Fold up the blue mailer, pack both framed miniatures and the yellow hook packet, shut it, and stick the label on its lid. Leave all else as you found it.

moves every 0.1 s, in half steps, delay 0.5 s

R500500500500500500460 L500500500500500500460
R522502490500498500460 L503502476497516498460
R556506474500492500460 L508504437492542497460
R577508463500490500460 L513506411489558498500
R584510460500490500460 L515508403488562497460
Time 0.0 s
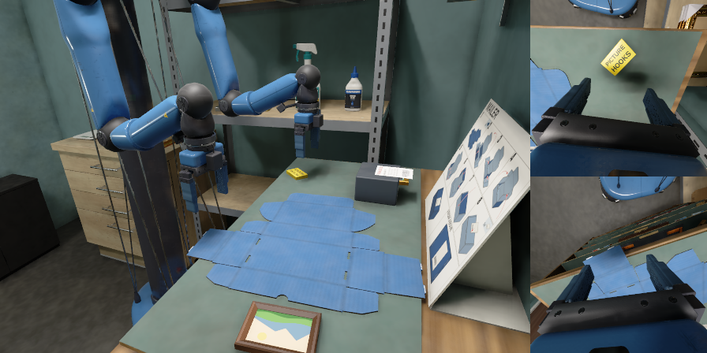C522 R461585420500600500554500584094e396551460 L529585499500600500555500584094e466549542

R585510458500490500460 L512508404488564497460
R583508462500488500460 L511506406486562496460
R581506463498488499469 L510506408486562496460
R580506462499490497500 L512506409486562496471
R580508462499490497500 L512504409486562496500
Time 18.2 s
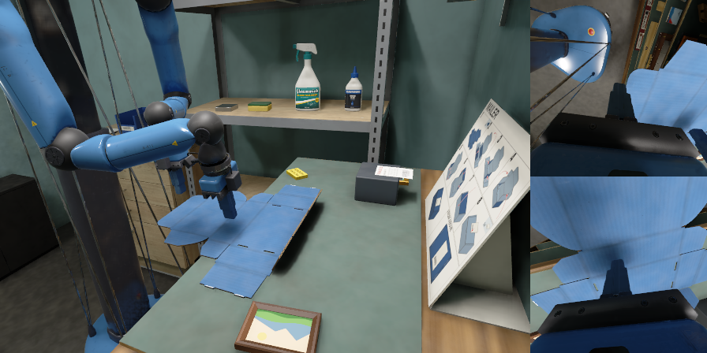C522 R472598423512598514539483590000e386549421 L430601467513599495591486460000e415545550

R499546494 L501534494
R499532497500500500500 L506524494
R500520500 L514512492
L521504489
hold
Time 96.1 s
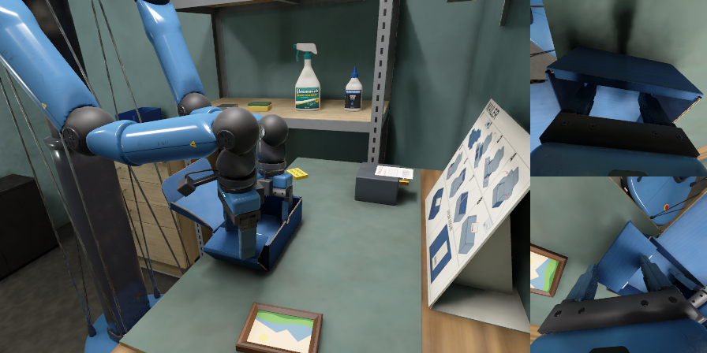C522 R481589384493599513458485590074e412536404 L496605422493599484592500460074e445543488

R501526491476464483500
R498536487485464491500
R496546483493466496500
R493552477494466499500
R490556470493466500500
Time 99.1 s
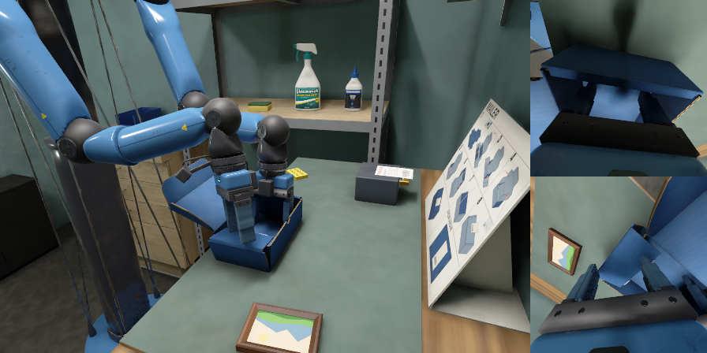C522 R482589386508597479465523591074e401543415 L496605421493598483592500461074e446543488

R517514506485454493500
R512516500469464485500
R506520494460468477500
R505520489461470476500
R502514489476474485500
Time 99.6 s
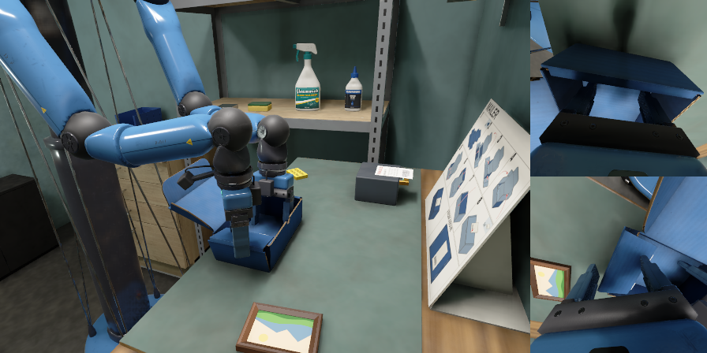C522 R481592386498600506476494597074e408539408 L496605421493598483592500461074e446543488

R501508491491476495500
R501506491498478499500
R501506491497478501500
R499508490491480499500
R499510490484484495500
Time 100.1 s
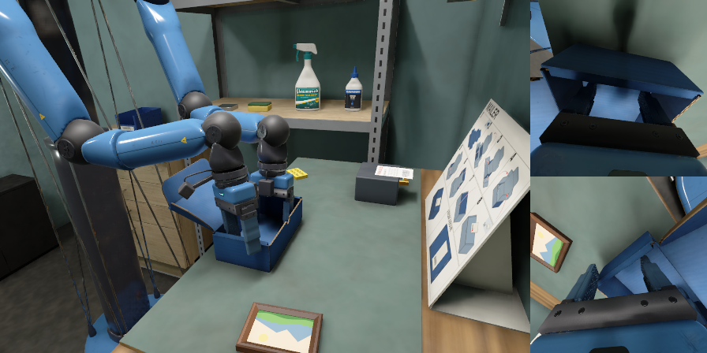C522 R483595386514597480445525580074e398545415 L496605421493598483592500461074e446543487

R499512490479484492500
R499516490479484492500
R499516490483484494500
hold
hold
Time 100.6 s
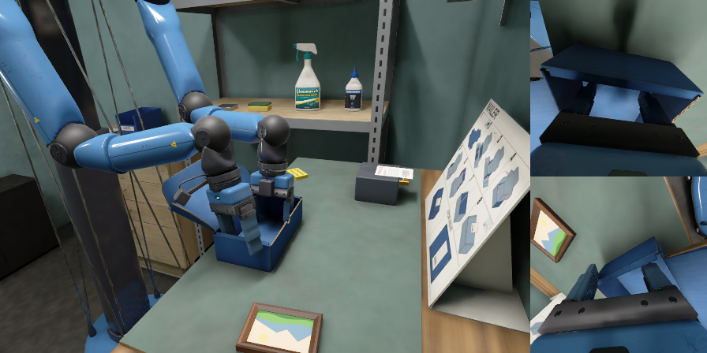C522 R483595385521596480438529573075e394546415 L497605421493598482593500462074e446543488

hold
hold
R504516490488496500500
R508512491490506501500
R510500492493506500500
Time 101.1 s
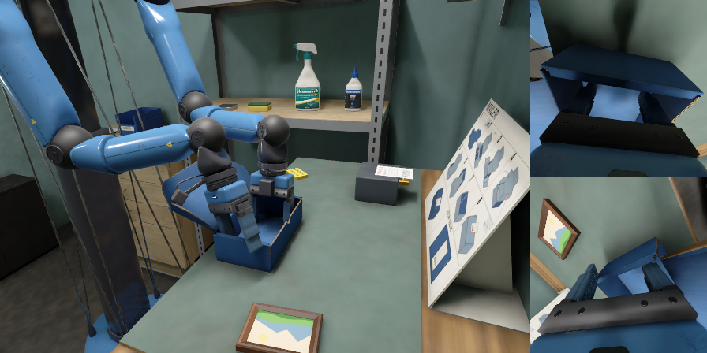C522 R483595386526593474440537571077e391547417 L497605421493598482593500462074e446543488

R510486495
R512484500496480500500
R509494505497464501500
R504506505499466502500
R503514499499474502500
R500518493499472502500
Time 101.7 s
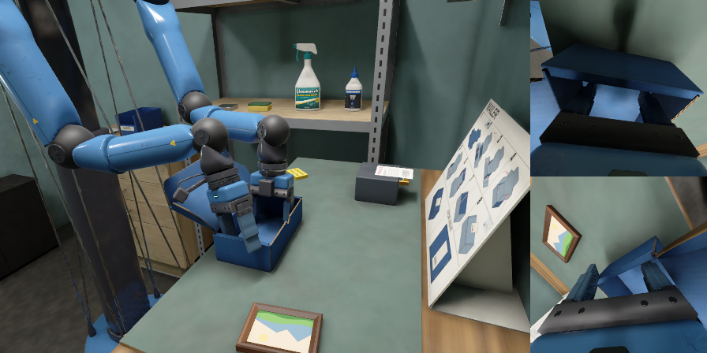C522 R483595385524592470445539574074e392547417 L497605421493598483593500462074e446543487

R499520490499470502500
R498524487499478502500
R498530485498488503500
R496532483498494503500
hold
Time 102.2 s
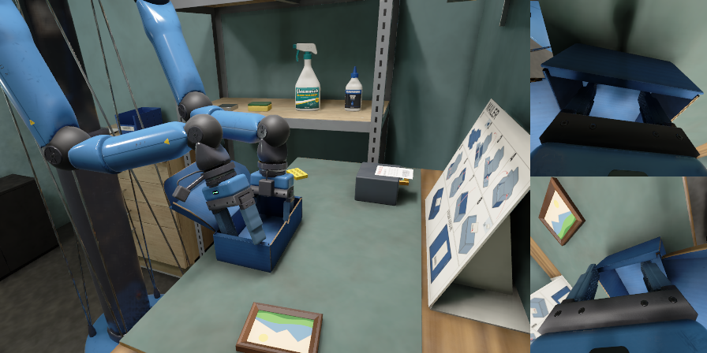C522 R484593387531591474429541558074e389548418 L497605421493598483593500462074e446543488

R497530482
hold
hold
R496534483
R498536485497500508500
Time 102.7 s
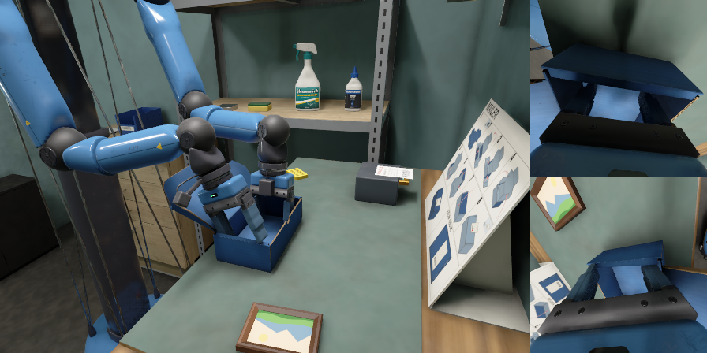C522 R485593389537591480422542546075e387549417 L497605421493598482593500462074e446542487

hold
R497536486500502507500
R498532487502506508500
R499530490502512508500
R501528494504518509500
R500524496504518509500
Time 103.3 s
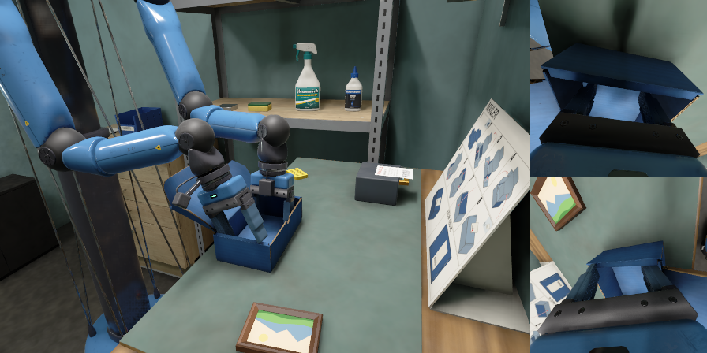C522 R485594389538590479422543545075e386549417 L497605421493598482593500462074e446543487

R500516496504512509500
R499508494
R499500494
R500496496
R505496496
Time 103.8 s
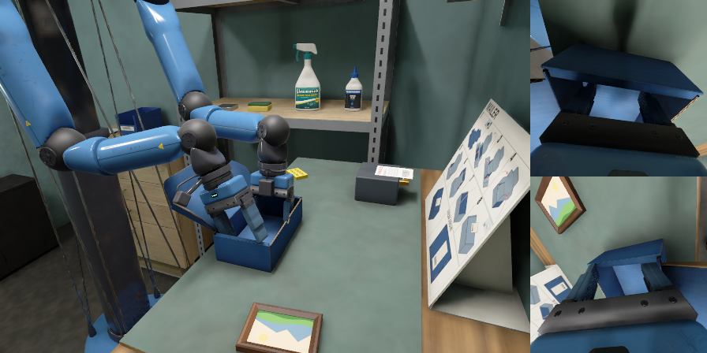C522 R485594389537590476426544550075e387549418 L497605421493598482593500462074e446543487

R507500497
hold
hold
hold
hold
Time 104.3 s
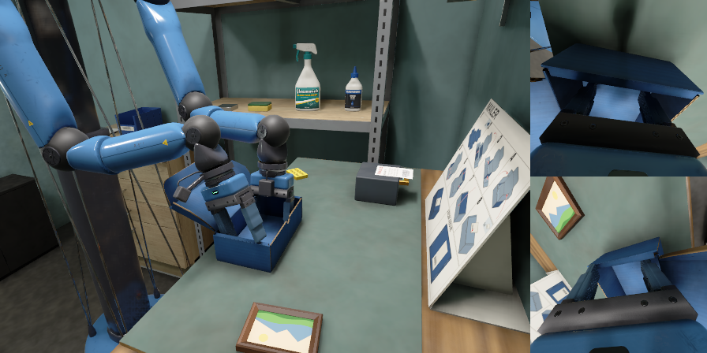C522 R484593389533591475427541554074e388548418 L497605421493598483593500462074e446543488

hold
R508506495
hold
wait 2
R507498504503504502500
R510490511505504503500
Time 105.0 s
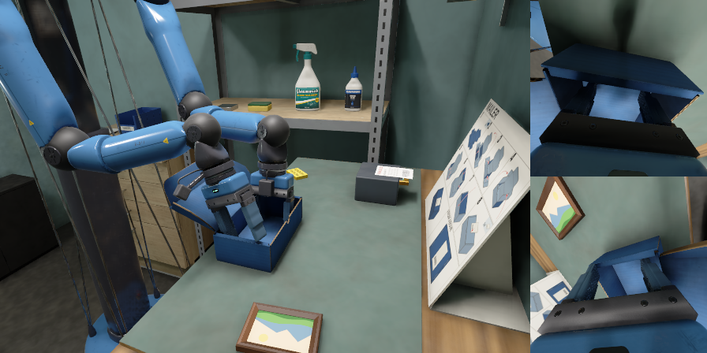C522 R484592389532591475427541555074e388548418 L497605421493598483592500462074e446543488

R513488513506486509500
R512490515509468515500
R510488514510464518500
R510482511510468518500
R509468505510482518500
R507462500508496517500
